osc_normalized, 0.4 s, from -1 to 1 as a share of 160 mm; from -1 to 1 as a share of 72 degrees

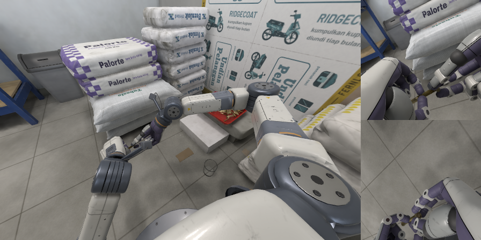R 469 -39 417, -10 96 -25, 37 -20 -91, 5, tips 15 37 125, 24 56 126, 6 58 126, -10 42 59, -22 40 54. L 471 -2 401, 37 -20 -91, -92 -18 -34, 0, tips 18 -34 107, 20 -50 107, 7 -45 63, -10 -43 56, -22 -41 51. Base. Head -32 44. Camera 120 -44 832, 61 -38 -69, -53 -85 0

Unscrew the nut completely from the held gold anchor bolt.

[-0.013, 0.000, 0.006, 0.042, -0.401, 0.109, 1.00, 0.000, -0.015, 0.008, 0.002, 0.006, 0.003, 0.001, 0.004, 0.002, 0.000, 0.000, 0.000, 0.000, 0.000, 0.000, 0.000, 0.000, 0.000, 0.000, 0.000, 0.000, 1.00, 0.000, 0.000, 0.000, 0.000, 0.000, 0.000, 0.000, 0.000, 0.000, 0.000, 0.000, 0.000, 0.000, 0.000, 0.000, 0.000, 0.000, 0.000, 0.000, 0.000]
